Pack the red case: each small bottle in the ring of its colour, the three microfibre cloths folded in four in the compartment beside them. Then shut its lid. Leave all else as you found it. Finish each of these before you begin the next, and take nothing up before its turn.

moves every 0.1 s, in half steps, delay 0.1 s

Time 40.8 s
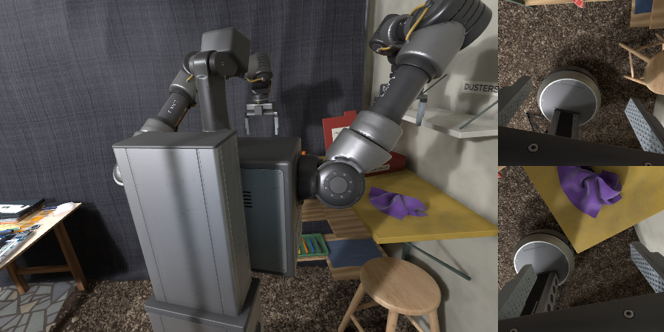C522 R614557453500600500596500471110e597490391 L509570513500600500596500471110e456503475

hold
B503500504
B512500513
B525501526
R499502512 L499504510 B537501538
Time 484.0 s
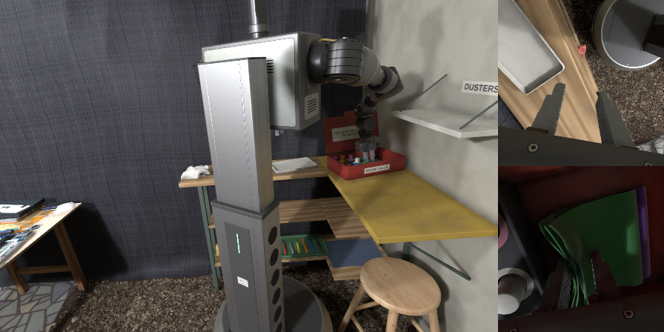C522 R649631564519598504596480521024e632528510 L532582555500600500441500419037e504487602

R496470500497500508500
R494468499499500508500e510472497
R496468498499500508500
R494470497497500506500
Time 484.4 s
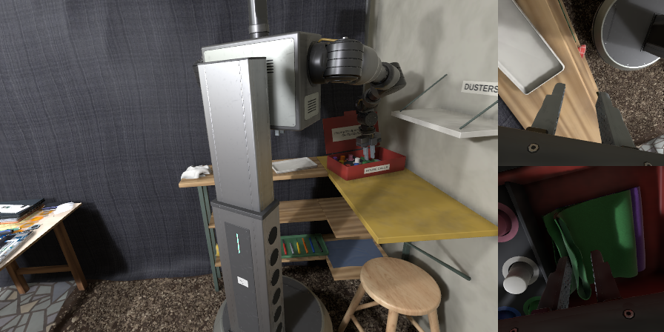C522 R648626563514599503597485521024e634524510 L532581555500600500441500419037e504487602

R496476500497500506500
R496482500
hold
R500496500500500502500
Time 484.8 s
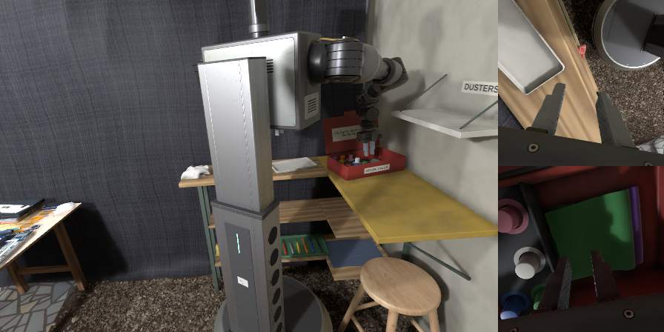C522 R647621563511599502597489521024e635520509 L532582555500600500441500419037e504487602

hold
hold
hold
R496486498
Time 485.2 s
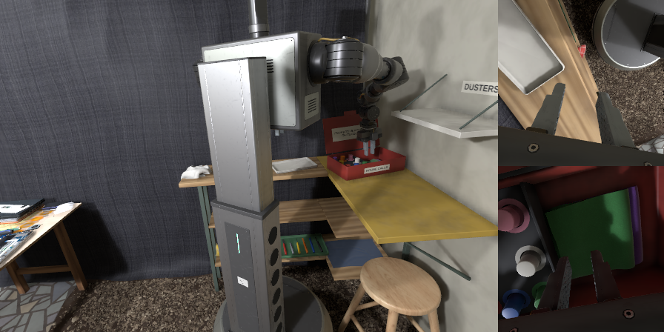C522 R647620563510599502597490521024e635520509 L532581555500600500441500419037e504487602

R493468495500498500500
R491448495500498502500
R485436490500496504500
R481430490500496504500
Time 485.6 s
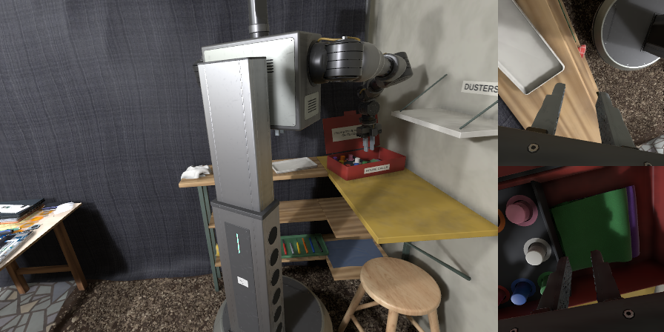C522 R646613562509600502597491522024e638516508 L532582555500600500441500419037e504487602

R477430489500494504500
R468436484498494504500e516452488
R454442480498494504506
R435450474497492506500e510454487
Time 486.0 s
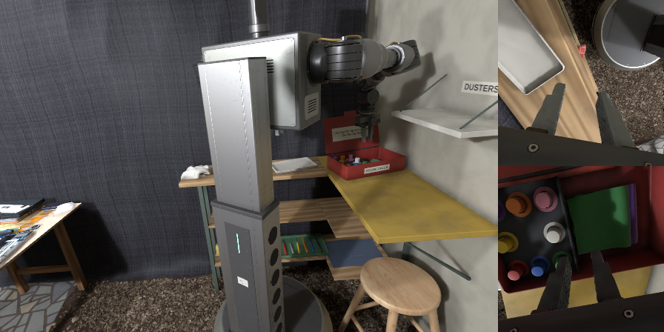C522 R640599560507600502596493526024e642507504 L532582555500600500441500419037e504487602

R419456470497492508510e507454489
R410462465497492508500e500462496
R408468465497492508500e498466498
R407472467497490506500e493472505
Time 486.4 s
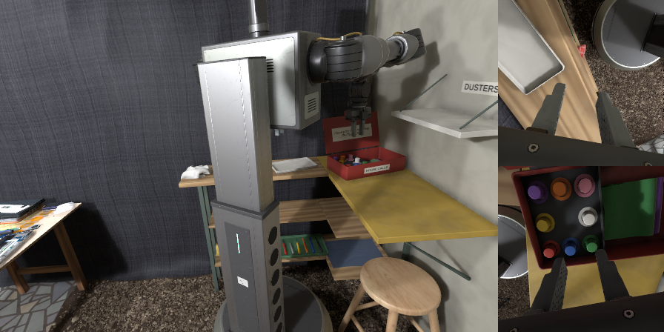C522 R624591553503600501595497532034e643498501 L532581555500600500441500419037e504487602

R409480469498490504500e491482511
R409484471498488502500e483484520
R409490471498488502500e474474529
R409492471500488502500e470474533
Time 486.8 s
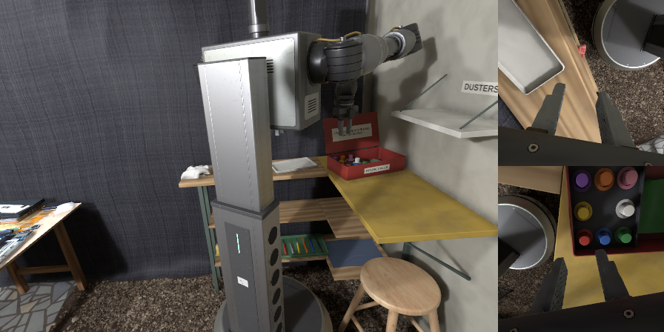C522 R605587547501600500592499539034e641493504 L532582555500600500441500419037e504487602

R413494471500490502500e468484534
R426496475500492502500
R448496482500494502500
R473498491
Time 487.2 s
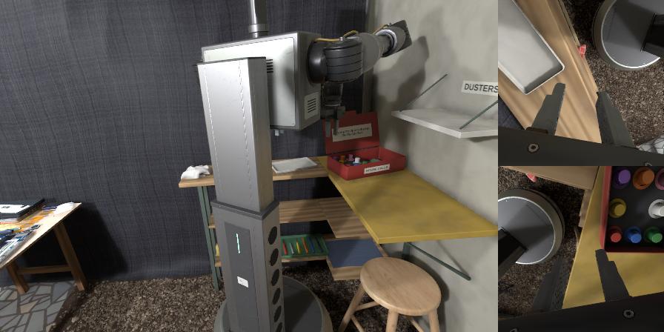C522 R589585541500600500589500545034e635490510 L531582555500600500441500419037e504487602

R490500497498498500500
hold
hold
hold
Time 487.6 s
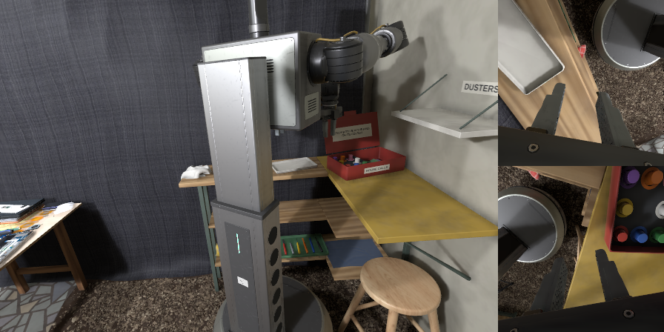C522 R587585541500600500589500546034e633490512 L532581555500600500441500419037e504487602

B499500502
B498500507
B495500514
B492500522
B490500530
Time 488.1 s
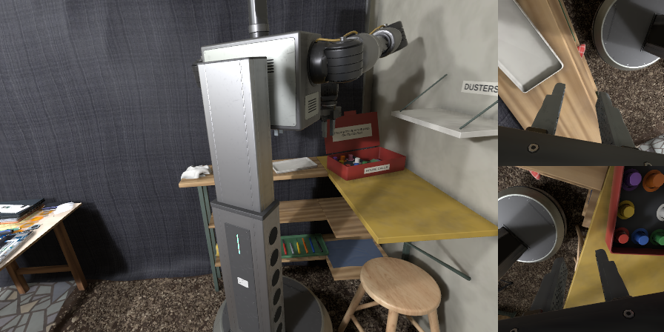C522 R586585541500600500588500548034e632490514 L530582555500600500442500418037e501487601

R496498500 B488500537
B485499544
R498500500 L498500500 B483499551
B481499556
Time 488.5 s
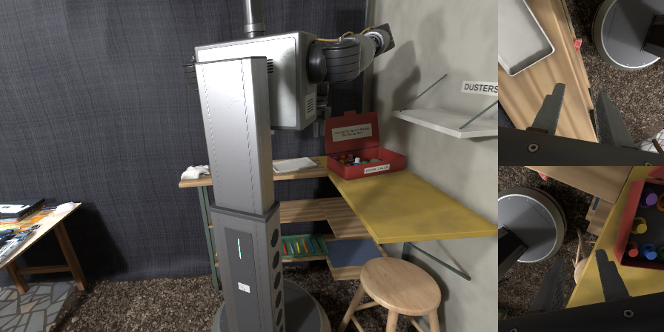C522 R575585545500600499583500556034e624490522 L518582553500600500451500413037e485487596

B478499561
R498500500 B476499567
L498498498 B475498573
B474498577
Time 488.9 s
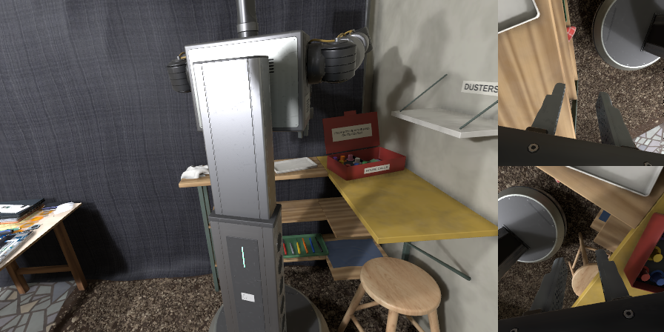C522 R556585549500600499571500570034e608490535 L499582546500600500467500406037e458487583

R498498500 B473498579
B472498581
B471498584
B467497592
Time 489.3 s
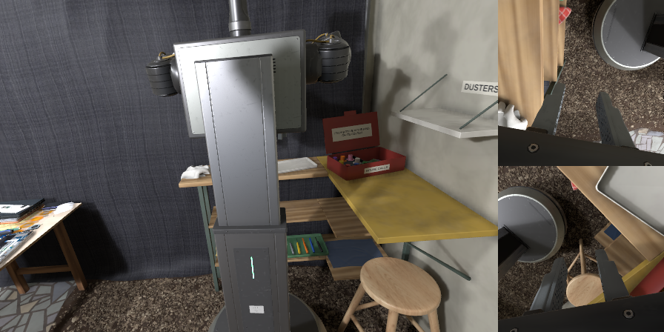C522 R531585550501600500554500584034e585490548 L476581534501600500489500401037e428487562

B469496587
B471497584
B471497584
B470497588
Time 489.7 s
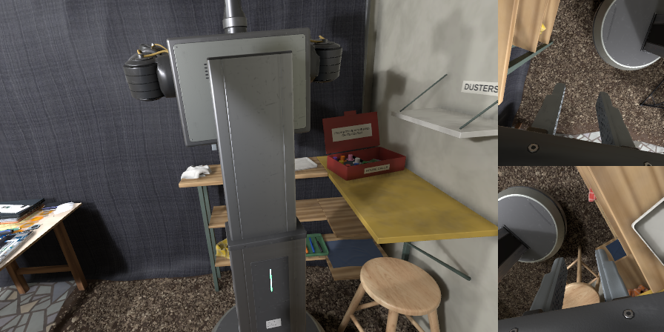C522 R504584541501600500531500595034e556490555 L455580512500600501514501401037e401487528

B472497584
B474497579
B474497575
B475497570
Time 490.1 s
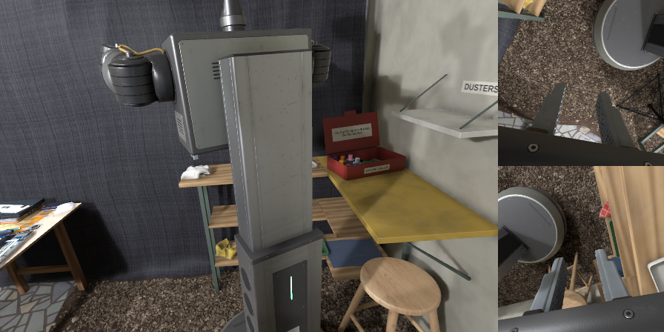C522 R476586531502600499506501600034e527490554 L436583491501600499539499408037e383487489

B475498565
B477498561
B480498557
R487508510 B483498553
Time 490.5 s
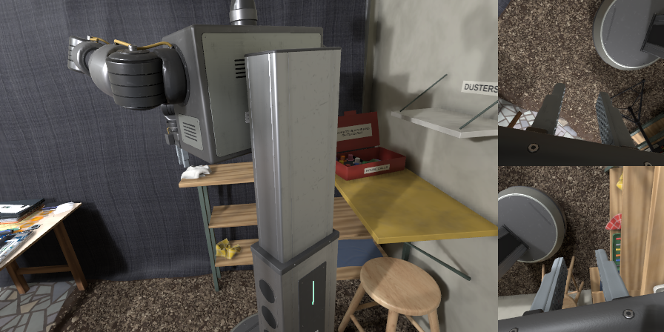C522 R465584513500600501486499599034e505489549 L434580465499600501556501417037e378487456

B485498547
L506498501 B487498541
B489498532
R506498499500500502500 B491499525
